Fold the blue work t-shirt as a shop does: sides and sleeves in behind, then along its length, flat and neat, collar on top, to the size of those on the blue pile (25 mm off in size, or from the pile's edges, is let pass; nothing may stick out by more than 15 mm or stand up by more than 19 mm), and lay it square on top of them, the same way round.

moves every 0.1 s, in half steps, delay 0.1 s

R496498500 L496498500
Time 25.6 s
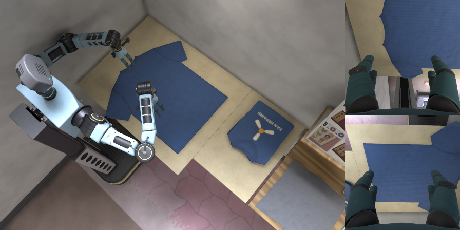C570 R437852387500600500424500564112t519434631i519566631m481566631r481434631e437813312 L392855461500600500576500436112t519566631i519434631m481434631r481566631e319822473

B500497500
B502489500
B504478500
R504502494 B506467500
B507457500
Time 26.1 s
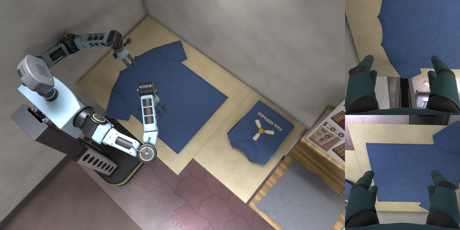C570 R441852384500600500423501564112t519434631i519566631m481566631r481434631e441813310 L395854459500600500577500436112t519566631i519434631m481434631r481566631e323822471

B508450500
B509445500
B509443500
B509442500
L496500500 B509444500
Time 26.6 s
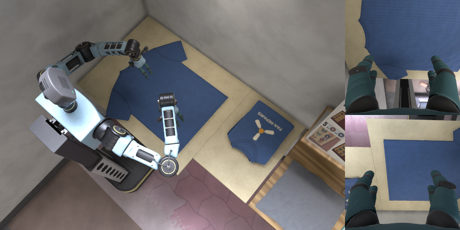C570 R467852369500600500423500564112t519434631i519566631m481566631r481434631e464813296 L421855444500600500577500436112t519566631i519434631m481434631r481566631e346822457

R496498500 B509449500
B507455500
B506464501
B504473501
B503485500
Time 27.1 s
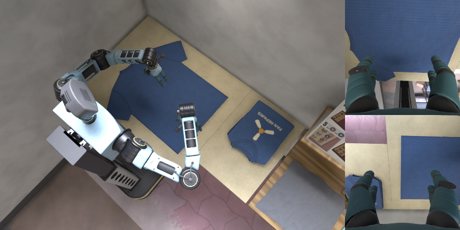C570 R488853356500600500423500564112t519434631i519566631m481566631r481434631e486814283 L442855431499600500577501436112t519566631i519434631m481434631r481566631e368822444

hold
hold
hold
hold
hold
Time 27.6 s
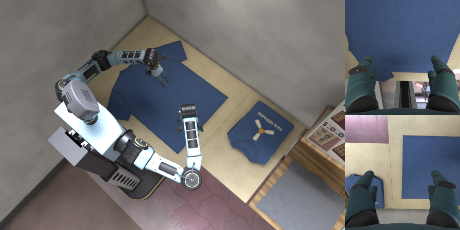C570 R489852356500600500423500564112t519434631i519566631m481566631r481434631e489814281 L443855431500600500577500436112t519566631i519434631m481434631r481566631e371822442

hold
hold
hold
hold
hold
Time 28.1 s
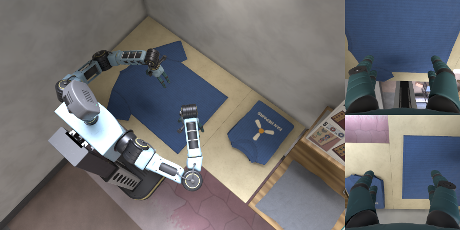C570 R490852356500600500423500564112t519434631i519566631m481566631r481434631e489813281 L444855430500600500577500436112t519566631i519434631m481434631r481566631e371822442

hold
hold
hold
L498508496496498498500
L500522486490496494500
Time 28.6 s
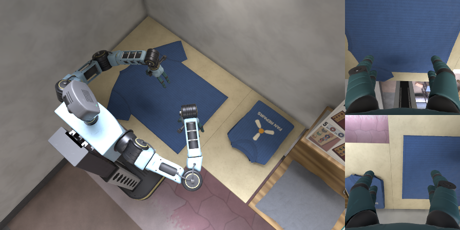C570 R490852356500600500423500564112t519434631i519566631m481566631r481434631e489813281 L444855430500600500577500436112t519566631i519434631m481434631r481566631e371822442

L504544472480494486500
L510566456470490480500
L511584438460484474500e454562488
L511594422448476469500e438574485
L509600406438466465500e422584477
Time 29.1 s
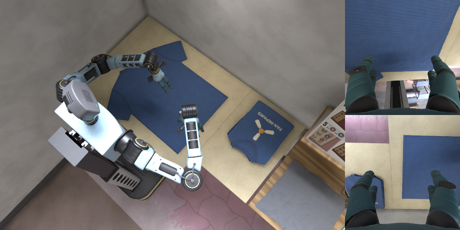C570 R490852356500600500423500564112t519434631i519566631m481566631r481434631e489813281 L446866422511598483579482442112t519566631i519434631m481434631r481566631e367829440

L505600394428456463500e406594465
L497592386420444461500e390596453
L489580388412434463500e371592441
L477564396408422465500e357582431
L465552414404410469500e345566421
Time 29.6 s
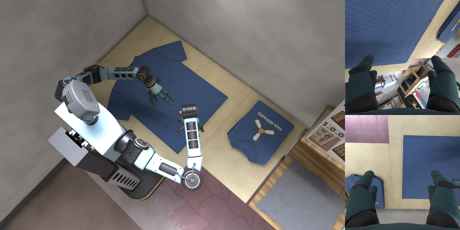C570 R490852356500600500423500564112t519434631i519566631m481566631r481434631e489813281 L448883401545573449581443490112t519566631i519434631m481434631r481566631e349846434

L447542437404400475500e337548414
L430534463406394481500e333526408
L408532487410388489500e335502406
L384532511414384495500e339478410
L360536527420382503500e347458415
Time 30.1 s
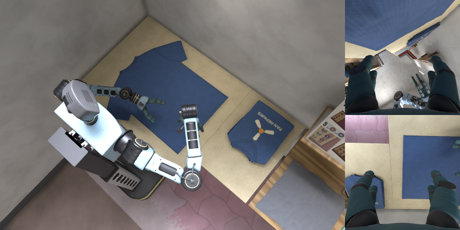C570 R490852356500600500423500564112t519434631i519566631m481566631r481434631e489813281 L438890391586532462550453573112t519566631i519434631m481434631r481566631e319856418

L338540538428382509500e359440423
L320540540438384515500e375426435
L308536538446388517500e391418447
L302530534456396520500e408414459
L302524528466404522500e424416469
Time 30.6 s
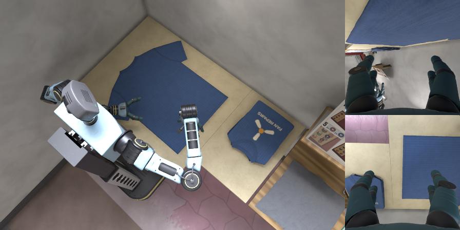C570 R490852356500600500423500564112t519434631i519566631m481566631r481434631e489814281 L406898399592534520481495598112t519566631i519434631m481434631r481566631e291844403

L310514518474414524500e438420477
L324506512480424524500e452428484
L346500505486436522500
L372496501490448520500
L402492501494462516500
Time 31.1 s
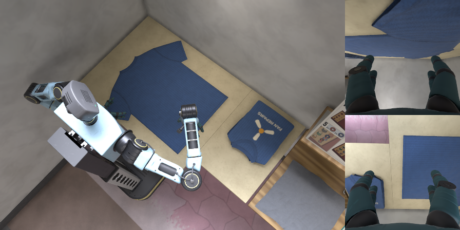C570 R489852356500600500423500564112t519434631i519566631m481566631r481434631e489814281 L371900403565552555434503575112t519566631i519434631m481434631r481566631e279829400

L432494501498474512500
L460496500
L482498498500492504500
hold
L498498498500498500500
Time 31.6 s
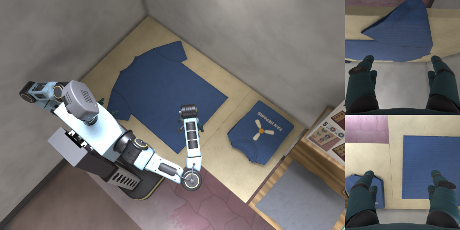C570 R489852356500600500423500564112t519434631i519566631m481566631r481434631e489814281 L360900403553557562424500565112t519566631i519434631m481434631r481566631e276824399

L498500500
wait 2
R496502502500498502500
R486510508504490508500
R468524518510480516500
R446540531518466528500
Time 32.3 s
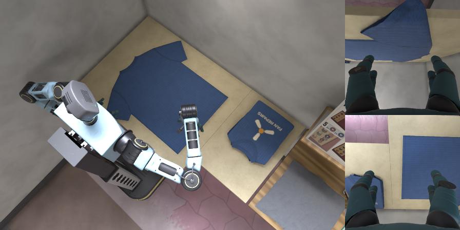C570 R489853356499600500423499563112t519434631i519566631m481566631r481434631e489814281 L360899403553557563424500565112t519566631i519434631m481434631r481566631e276824399

R420554543528454538500
R397564553540444548500e488524492
R377566561555438555500e484528488
R361560569571440559500e478534484
R355552573587448559500e472538478
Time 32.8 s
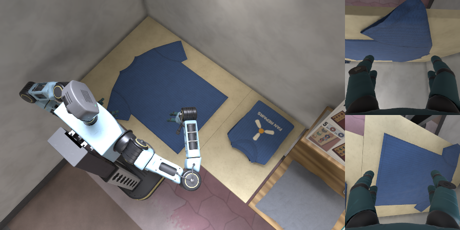C570 R473863365471595515412468534112t519434631i519566631m481566631r481434631e488819281 L360899403553557563424500565112t519566631i519434631m481434631r481566631e276824399

R361542577599464555500e466542472
R381536577606486545500e460542466
R413536573606510529500e454540460
R455534566600538513500e452532458
R509510570584566499500e464514464
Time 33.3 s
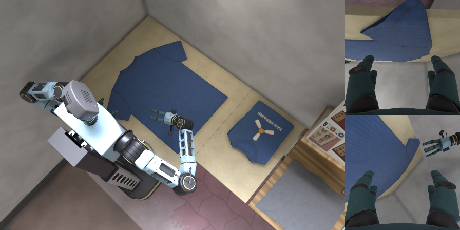C570 R446871381436556553427435480112t519434631i519566631m481566631r481434631e481827276 L360900403553557563424500565112t519566631i519434631m481434631r481566631e276824399

R569482571560588493500e484494476
R617476561530602490500e502480488
R642500533498604488500e514470494
R642538495466598486500e516470498
R624578451440586485500e518468500
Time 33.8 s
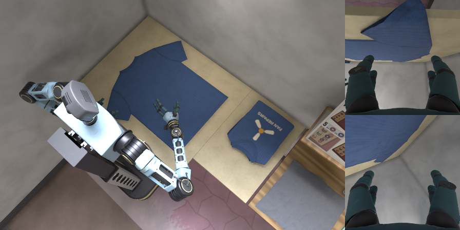C570 R458869394477528593418443497112t519434631i519566631m481566631r481434631e478827272 L360900403553557563424500565112t519566631i519434631m481434631r481566631e276824399

R589606411416568487500e516470500
R555614379402548491500e516470502
R521608358396530497500e514472502
R493592346396514503500e512474502
R473572348404502509500
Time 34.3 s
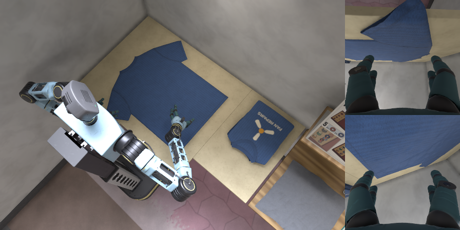C570 R477887379520569569425466557112t519434631i519566631m481566631r481434631e481821272 L360899403553557563424500565112t519566631i519434631m481434631r481566631e276824399

R463550358414494513500
R461532378428490515500
R465518404444490515500
R473510434460492510500
R484504462
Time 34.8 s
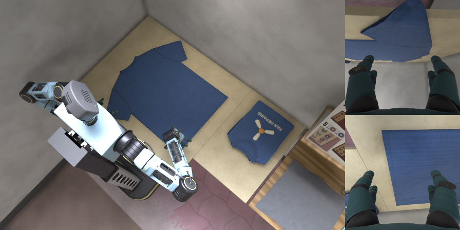C570 R472898352514596523425495566112t519434631i519566631m481566631r481434631e483816272 L360899403553557563424500565112t519566631i519434631m481434631r481566631e276824399

hold
hold
hold
hold
R500504498t500503500i500497500m500497500r500503500 L500502500t500497500i500503500m500503500r500497500
R498508496502500498500t500507502i500489503m500489503r500511503 L498506500t500493502i500511503m500511503r500489503e504506510
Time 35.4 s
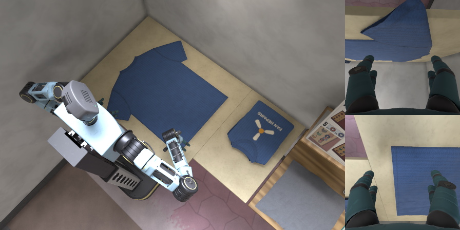C570 R470899347511598514424500565112t519434631i519566631m481566631r481434631e483816272 L360899403553557563424500565112t519566631i519434631m481434631r481566631e276824399

R496512496506500496500t500504500i500496500m500496500r500504500 L498508500t500496500i500504500m500504500r500496500e506508514
R496514496508500494500t500504501i500494502m500494502r500506502 L498510502t500496501i500506502m500506502r500494502e508510516
R494516494508500492500t500514502i500478503m500478503r500522503 L498512502t500485502i500522503m500522503r500478503e508510514
R494518494508500492500t500503499i500498499m500498499r500502499 L498514502t500497499i500502499m500502499r500498499e508510512
R494520492508500492500 L498514502
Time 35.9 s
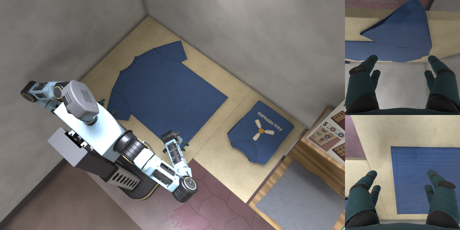C570 R469901347514598517424500565098t519442633i519556633m481556633r481444633e483816271 L360901403553557563424500565098t519558633i519444633m481444633r481556633e277825401

R494520494510500492500t500498498i500507497m500507497r500493497 L496516502t500502498i500493497m500493497r500507497
R494520494510500492500t500502499i500502498m500502498r500498498 L496516502t500498499i500498498m500498498r500502498
R492522492510500490500t500504500i500493499m500493499r500507499 L496518502t500496500i500508499m500508499r500492499
R492522492512500490500t500504500i500497499m500497499r500503499 L496518502t500496500i500503499m500503499r500497499
R492522492512500490500t500505500i500492500m500492500r500508500 L498518502t500495500i500508500m500508500r500492500
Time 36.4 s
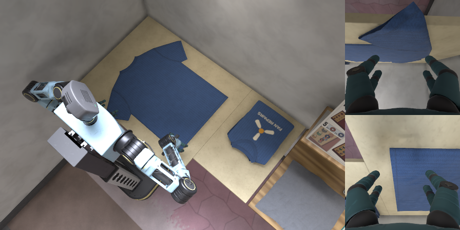C570 R468905345519595523424500565092t519446631i519554632m481554632r481446632e481817270 L359904404553557563424500565091t519553631i519446632m481446632r481554632e278827401

R492522492512500490500i500496500m500496500r500504500 L498518502i500504500m500504500r500496500
R492522492512500490500t500510500i500496500m500496500r500505500 L496518502t500495500i500505500m500505500r500495500
R492520492512500490500t500505500i500496500m500496500r500504500 L496518502t500495500i500504500m500504500r500496500
R492520492512500490500t500505500i500491500m500491500r500504500 L496518502t500490500i500504500m500504500r500496500
R492518492510500492500t500505500i500496500m500496500r500504500 L496520502t500495500i500505500m500505500r500495500
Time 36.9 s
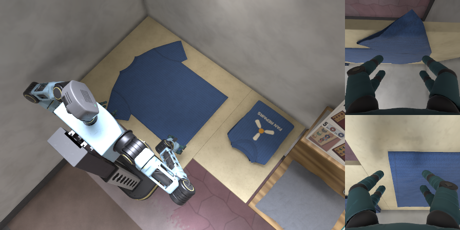C570 R467909344526592530424500565076t519456631i519547631m481547631r481453631e479819269 L359908404553557563424500565077t519547631i519453631m481453631r481547631e279828400

R492518492510500492500i500491500m500491500r500510500 L498518502t500495500i500510500m500510500r500490500
R494516494510500492500t500505500i500496500m500496500r500504500 L498518502t500495500i500504500m500504500r500495500
R494516492510500490500t500505500i500496500m500496500r500509500 L498516504i500505500m500505500r500495500
R494514494510500492500t500505500i500495500m500495500r500504500 L498516504t500495500i500505500m500505500r500495500
R494514494510498492500t500505500r500505500 L496516502t500495500
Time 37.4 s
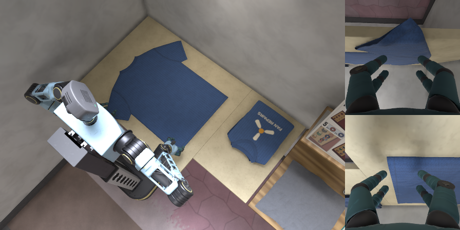C570 R466913343531588537424500565061t519462631i519539631m481539631r481461631e477821267 L358911404553557563424500565061t519538631i519461631m481461631r481539631e279830399

R494512494510498492500i500495500m500495500r500504500 L496514502i500505500m500505500r500495500
R494510494508500492500t500508499i500487498m500487498r500513498 L498512500t500491499i500513498m500513498r500487498
R494506496508500494500t500517496i500475494m500475494r500526493 L498512502t500483496i500525494m500525494r500475494
R496504496506500496500t500499500i500501500m500501500r500499500 L498510502t500501500i500499500m500499500r500501500
R498504498504500496500t500495501i500507501m500507501r500493501 Li500493501m500493501r500507501
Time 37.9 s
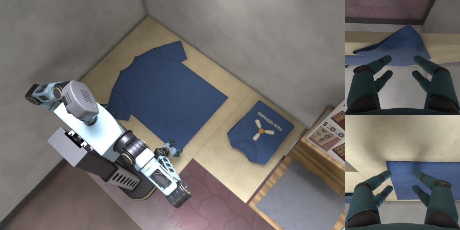C570 R465915342536583542424500564038t519472630i519526630m481526630r481474630e475823266 L358914405553557563424500565037t519527630i519474630m481474630r481526630e280831399

R498502498502500498500 L500504500
Rr500493501 L500502500
hold
Rt500499500
hold
hold
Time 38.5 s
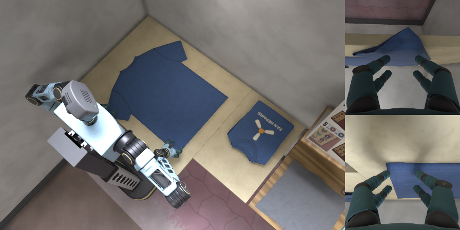C570 R464915341537582544424500564050t519467631i519533631m481533631r481468631e474823266 L358915405553557563424500565049t519533631i519467631m481467631r481532631e280831398

R500502500 L500502500
R498506500 L500504502
R498510498 L502508502
R496512498 L502510504
R496512498 L502512504
R496512498 L502510502
R496512498 L502510502
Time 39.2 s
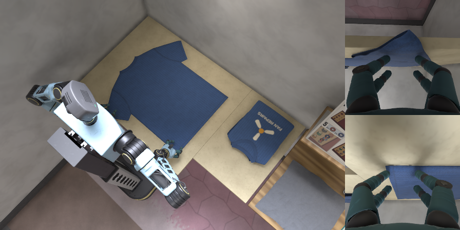C570 R464917341537582544423500564050t519467631i519533631m481533631r481468631e474825265 L358917405553557563424500565049t519533631i519467631m481467631r481532631e281832398

R496510498 L502508502
L500506502
hold
L500502500
hold
hold
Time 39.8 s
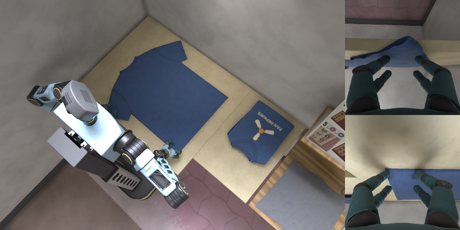C570 R463919341537582544423500564050t518467631i519533631m481533631r481468631e473826265 L358918406553557563424500565049t518533631i519467631m481467631r481532631e281833397

Rt500501500i500499500m500498500r500502500 Lt500499500i500501500m500502500r500498500
R498502502t500509498i500486497m500486497r500514497 Lt500491499i500513498m500513498r500487498
Rt500521494i500469490m500469490r500531490 Lt500480495i500530491m500530491r500470491
R498502502t500532488i500454478m500455478r500545478 Lt500468488i500545478m500544478r500456478
R498500502t500529488i500460478m500461478r500539478 L502500500t500471487i500540478m500539478r500461478
R498500502t500517494i500478488m500478488r500522488 Lt500483493i500523487m500522487r500478487
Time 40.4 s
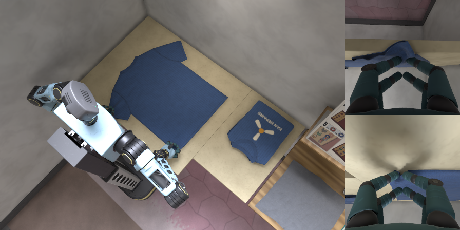C570 R463919341537582544423500564000t518488625i519504622m481505623r481495623e473826265 L358918406553557563424500565000t518511625i519496622m481495623r481505623e281833397

R498500502t500508498i500490496m500489495r500511495 Lt500493498i500510496m500511495r500489495
R498500502t500497503i500506504m500505504r500495504 Lt500504503i500494504m500495504r500505504
R498500504t500488505i500519508m500517507r500483507 L500500498t500512505i500482507m500483507r500517507
Ri500520508 Lt500512505i500481508m500484507
R496500502i500516505 Lr500513505
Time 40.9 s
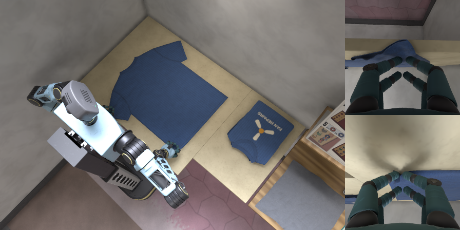C570 R463919342537582544424500564013t518483629i519512628m481513628r481488628e472827265 L358918405553557563424500565013t518517629i519488627m481487628r481513628e281833397

R498500502t500497502i500506502m500505502r500495502 L502500500t500502501i500495502m500495502r500505502
R496502502t501500501 Li500500501m500501500r500500501
Rt501505499i500492499m500491498r500508498 L502502500t500493498i500510497m500512497r500489497
R498502504t500516494i500476490m500475490r500525490 L502502500t500483494i500524490m500526489r500475490
R498502504t500526488i500463479m500463479r500537479 Lt500474487i500536478m500537478r500463478
